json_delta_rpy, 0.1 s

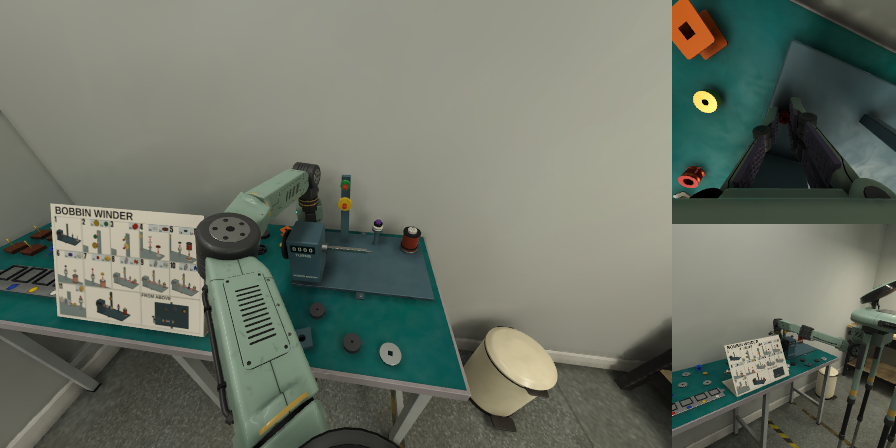R 854 188 37, 0 0 -100, 35 -94 0, 12. Base. Camera 243 12 554, 80 11 -58, 14 -99 0

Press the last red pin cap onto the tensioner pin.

{"arm": {"grip": 0.00}}
